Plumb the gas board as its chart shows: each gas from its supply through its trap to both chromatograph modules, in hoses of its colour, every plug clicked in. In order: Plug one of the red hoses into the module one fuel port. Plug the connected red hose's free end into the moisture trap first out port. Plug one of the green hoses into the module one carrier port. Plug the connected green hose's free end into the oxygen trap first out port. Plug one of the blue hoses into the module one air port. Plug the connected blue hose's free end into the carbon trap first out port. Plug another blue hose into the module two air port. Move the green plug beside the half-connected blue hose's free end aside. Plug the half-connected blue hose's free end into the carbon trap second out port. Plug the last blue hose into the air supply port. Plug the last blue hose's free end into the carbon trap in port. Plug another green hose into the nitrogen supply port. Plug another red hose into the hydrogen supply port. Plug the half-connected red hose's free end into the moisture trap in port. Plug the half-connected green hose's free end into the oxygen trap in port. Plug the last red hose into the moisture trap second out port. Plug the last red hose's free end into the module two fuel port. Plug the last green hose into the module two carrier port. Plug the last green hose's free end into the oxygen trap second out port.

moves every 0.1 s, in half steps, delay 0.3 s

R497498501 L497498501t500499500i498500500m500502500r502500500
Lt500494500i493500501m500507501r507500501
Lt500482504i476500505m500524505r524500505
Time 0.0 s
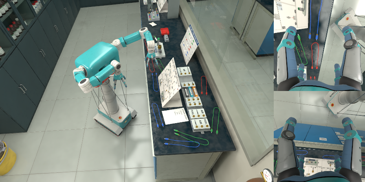C548 R435786532499600500559500581126t500427623i572500623m500572623r428500623e379743489 L511792609500600500442500419126t500573623i573500623m500427623r427500623e495748679

L499496502t500481504i476500505m500524505r524500505
Lt500482503i476500503m500524503r524500503
Lt500487500i476500500m500524500r524500500
Lt500490499i476500498m500524498r524500498
R499496502 Lt500491497i480500496m500524495r520500496
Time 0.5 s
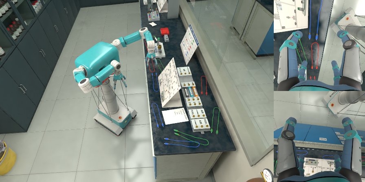C548 R435786532499600500559500581126t500427623i572500623m500572623r428500623e379743489 L511792609500600500442500419093t500555627i552500628m500448628r448500628e495748679

Lt500491497i486500496m500523494r514500496
Lt500494497i492500497m500522491r508500497
Lm500521489
Lm500519488
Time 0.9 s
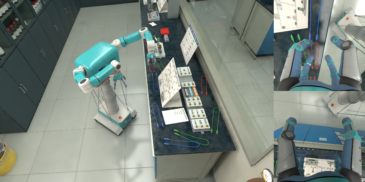C548 R435786532499600500559500581126t500427623i572500623m500572623r428500623e379743489 L511792609500600500442500419046t500540625i524500625m500480624r476500625e495748679

Lm500518486
Lm500516485
Lm500514484
Lm500510486
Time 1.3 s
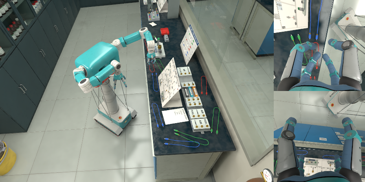C548 R435786532499600500559500581126t500427623i572500623m500572623r428500623e379743489 L511792609500600500442500419022t500537623i520500624m500501613r480500623e495748679

L497496501m500506488
L497494501m500503490
Lm500501492
Lm500500493
